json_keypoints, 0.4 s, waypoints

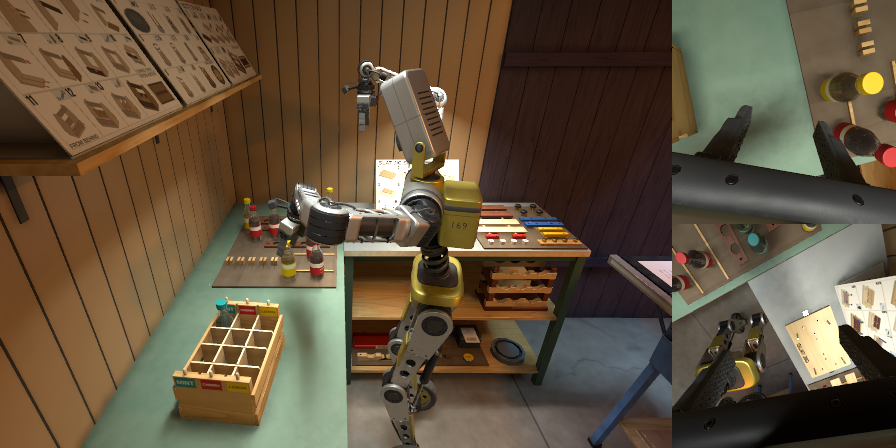R 302 -356 510, 0 0 -100, 0 -100 0, 110. L 458 163 220, 35 -6 -94, -22 -97 -2, 66. Base. Camera 60 1130 826, 21 -87 -45, -97 -23 0
{"right": {"points": [301.7, -355.6, 629.6, 301.5, -290.9, 509.4, 301.7, -420.9, 509.8]}, "left": {"points": [416.1, 170.5, 332.6, 448.2, 121.6, 219.3, 467.2, 205.2, 221.1]}, "base": [0.0, 0.0, 0.000]}

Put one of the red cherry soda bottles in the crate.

{"right": {"points": [301.7, -356.0, 629.4, 301.6, -291.2, 509.3, 301.6, -421.2, 509.5]}, "left": {"points": [370.6, 36.9, 331.7, 379.4, -18.1, 217.1, 423.8, 55.3, 217.4]}}
